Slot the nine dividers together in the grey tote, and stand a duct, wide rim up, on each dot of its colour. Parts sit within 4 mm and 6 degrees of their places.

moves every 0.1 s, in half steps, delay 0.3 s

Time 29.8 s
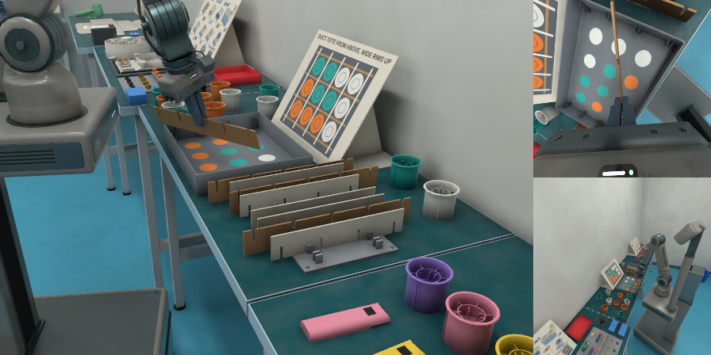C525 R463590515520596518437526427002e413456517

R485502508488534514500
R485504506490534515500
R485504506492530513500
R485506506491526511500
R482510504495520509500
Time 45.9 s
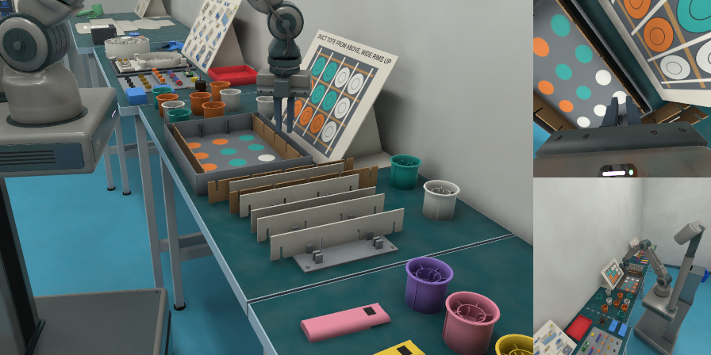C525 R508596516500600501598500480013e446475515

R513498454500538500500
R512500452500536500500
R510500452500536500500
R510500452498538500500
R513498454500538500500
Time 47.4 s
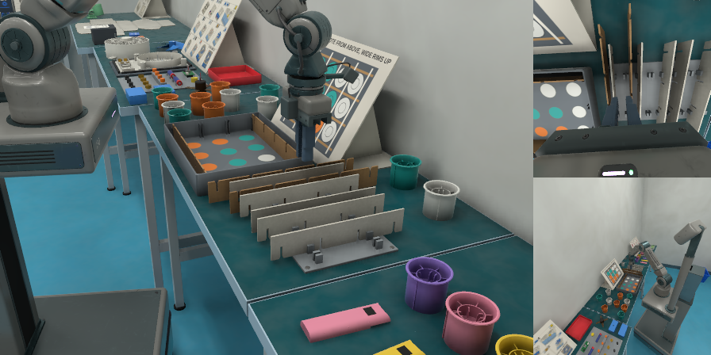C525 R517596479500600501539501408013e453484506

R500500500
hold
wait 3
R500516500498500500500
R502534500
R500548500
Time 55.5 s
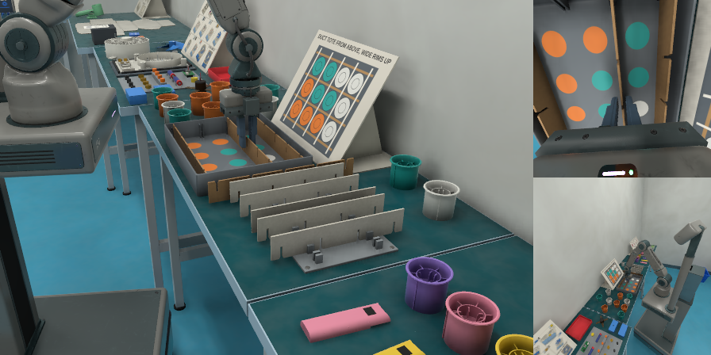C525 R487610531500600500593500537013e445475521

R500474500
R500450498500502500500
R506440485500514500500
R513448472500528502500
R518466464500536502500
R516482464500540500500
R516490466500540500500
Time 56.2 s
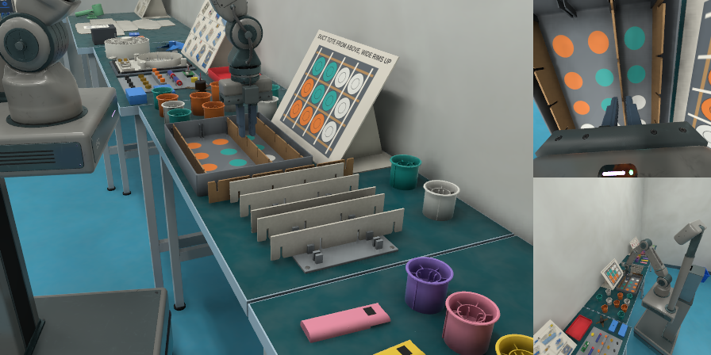C525 R487602531500600500594500533013e439470520

R518492466500540500500
R518496464500540500500
R516500462500540500500
R516500464500540500500
R516500464500540500500
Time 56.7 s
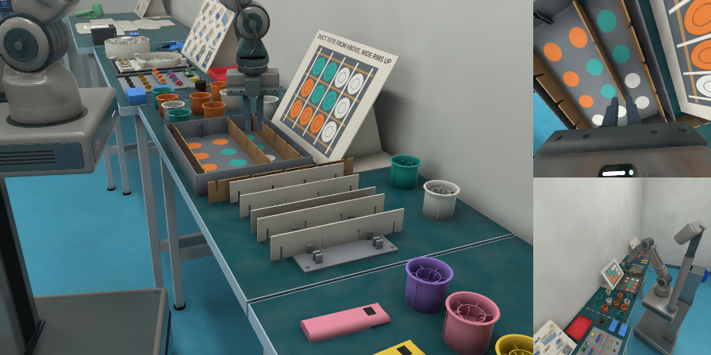C525 R492596522500600501600500499013e437469518

R518500466500540500500
R518500464498540500500
R516500464498540500500
R516500466500540500500e512510503
R516500464500540500500e512510503
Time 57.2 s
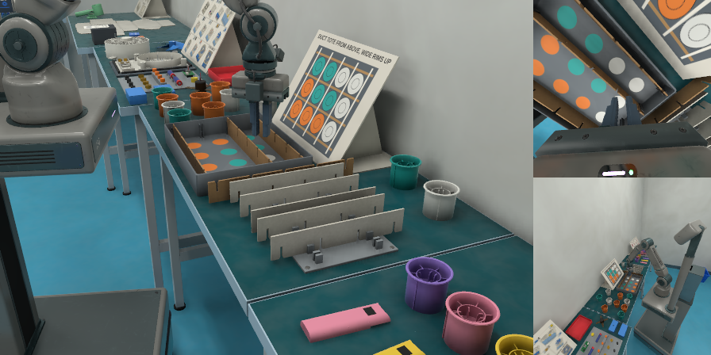C525 R496596512500600501593500463013e440470516

R518500464500538500500e512510501
R518500464500540500500
R518502464500540500500
R516502464500540500500
R516502464500538500500
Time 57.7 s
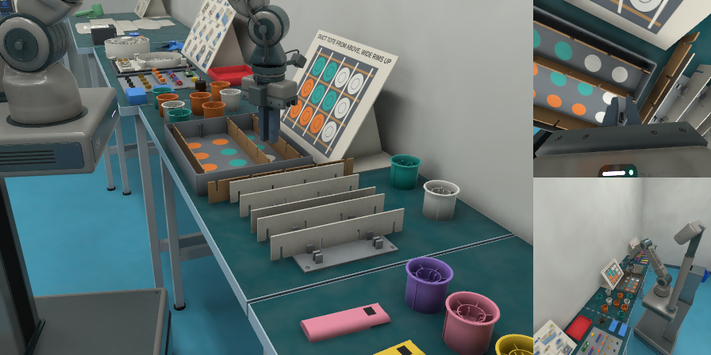C525 R500596503500600500574500433013e443473516

R518502462500536500500
R518506462500530500500
R516508466500520500500
R513512472500512500500
R508508483
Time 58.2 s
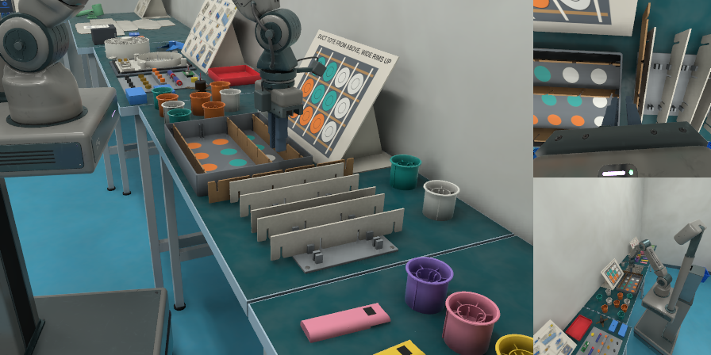C525 R505597493499600500546500411013e446476515

hold
R500500500
hold
hold
hold
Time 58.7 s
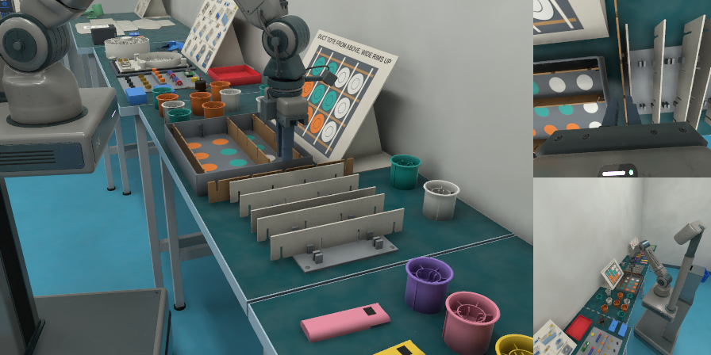C525 R507599487499600500536501407013e449479512

hold
R500514498
R500530496498498498500
R500544496
R500544498
R500538498
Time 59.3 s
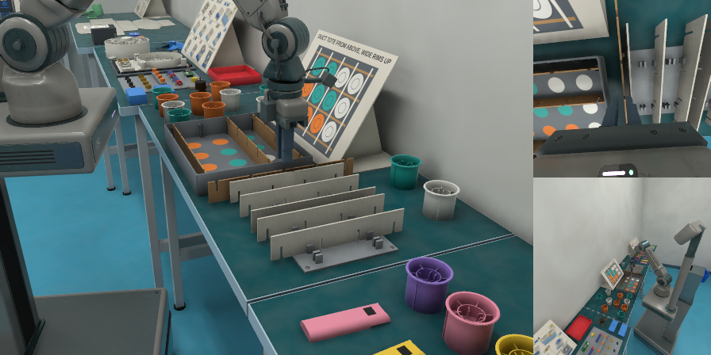C525 R507601487499600500537500407013e450480512

R498538502502500502487
R502528500
R500502498
hold
hold
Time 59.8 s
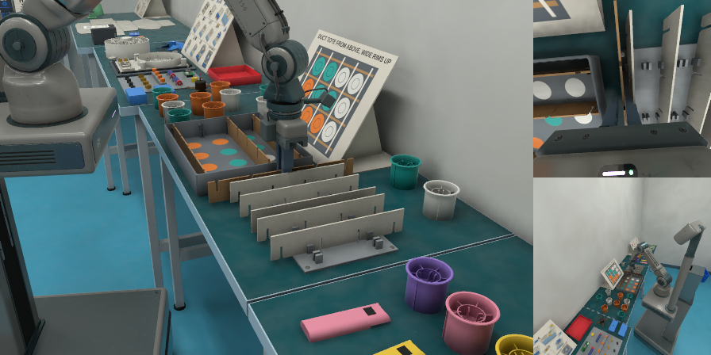C525 R508610487500600500537500407003e454485511

hold
hold
R500482500
R500462500500502500500
R497440504498510500500
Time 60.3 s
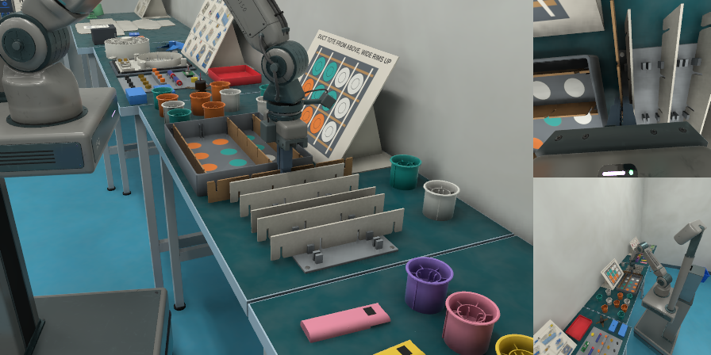C525 R507610486500600500537500407002e454485510

R491430509498518500500
R486438518500526502500
R478456521500534502500
R475474525500538502500
R473482529500538502500
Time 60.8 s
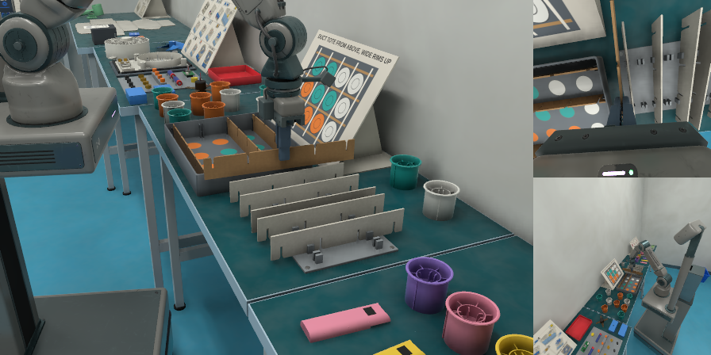C525 R506597488500600499529499404002e449479513

R472488532500538502500
R472492532500538502500
R470494532500538502500
R470496532502538502500
R470500532502538502500
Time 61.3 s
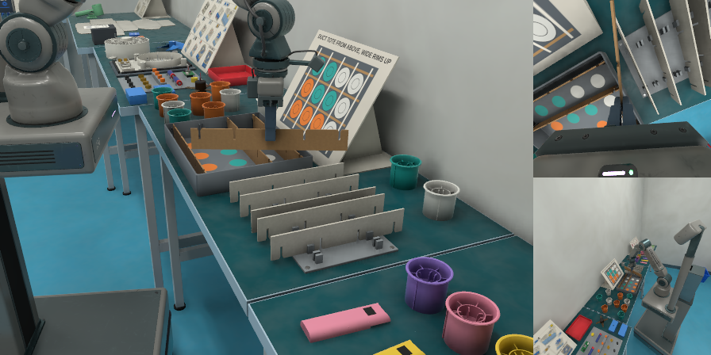C525 R500592495498600499495499400002e442473520

R470502532500538502500e483492530
R470500532500538502500e482492532
R470498532500538502500
R470500532502538502500
R470502532502538502500
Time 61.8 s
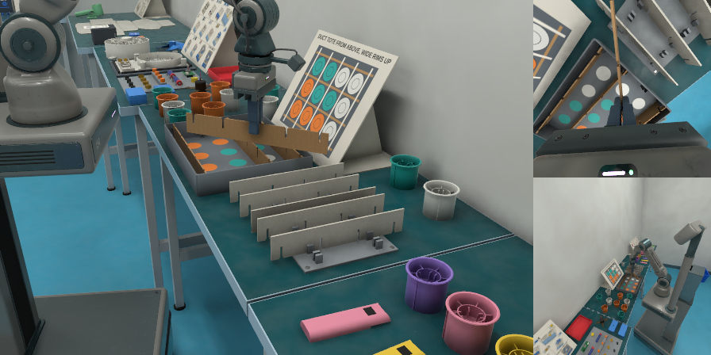C525 R492591503497600501461500408002e438470527

R470500532500538502500
R470500532500538502500
R470500532502536500500
R469502530502538500500
R469502530502538502500
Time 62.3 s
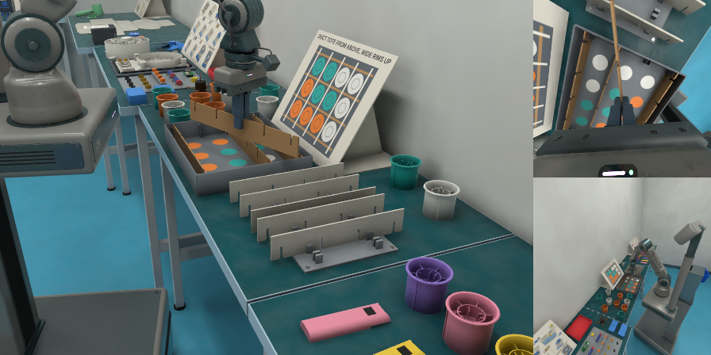C525 R484591512496600503432499427002e433467533

R468502534502536502500
R468504534500532502500
R466506534500528500500
R471512530500518500500
R479514523502510500500
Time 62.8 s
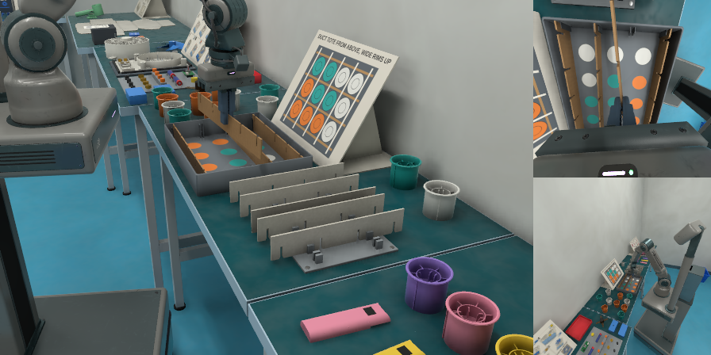C525 R476592520497600505412500453002e427465537

R489510511
R497504504
hold
hold
hold
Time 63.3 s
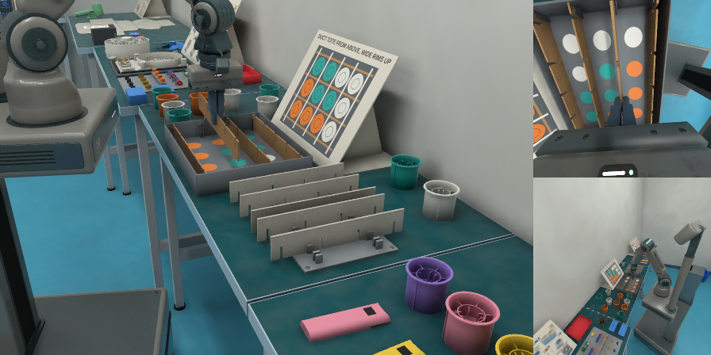C525 R470594526498600506407500464002e424464540

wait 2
R502504496498500500500
R503508494
R503514496
R502518498
R501520494
R503520492
R503518494
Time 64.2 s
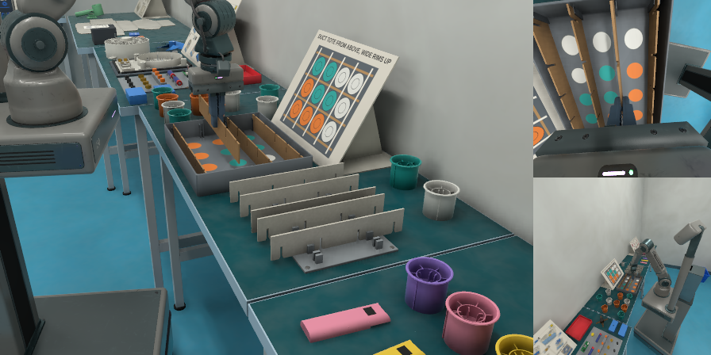C525 R471596525497600505407499464002e426465540

R502514498
R500518498498500500500
R500524498496500498500
R500530500496500498500
R500532500496500498500
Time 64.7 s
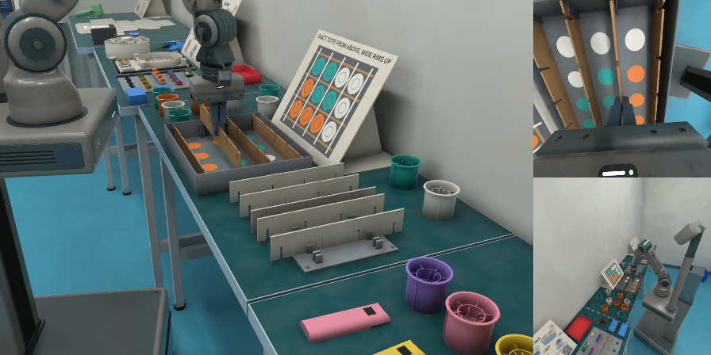C525 R471600524497600505407499464002e430467540

R500532500496500498500
R500528500496500498500
R500518500
R500510502
hold
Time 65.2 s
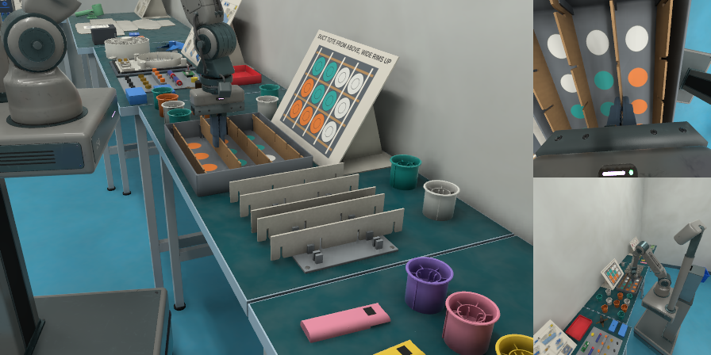C525 R471608524498600501407499464002e435471542

hold
R500502500500500500511
hold
hold
hold
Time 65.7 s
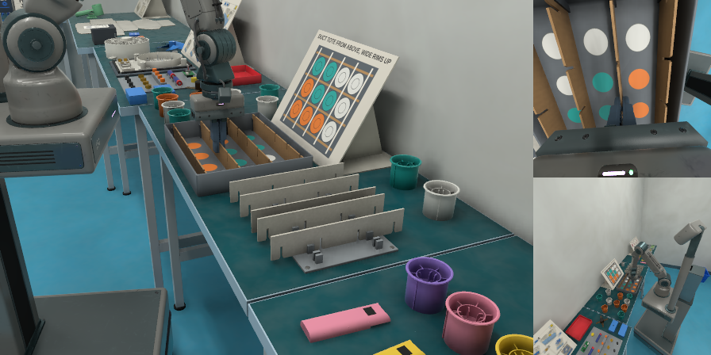C525 R471610524499600500407499464002e437473543

hold
hold
R500478500
R502456498500498500500
R507440487500488500500
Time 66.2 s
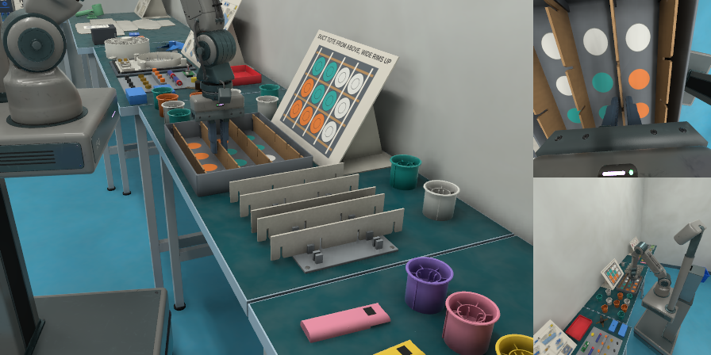C525 R471611524499600500407499464013e437473542

R515442476500478500505
R522458469500468500500
R524476467500464500500e502494482
R524490467500462500500
R522494467500464500500
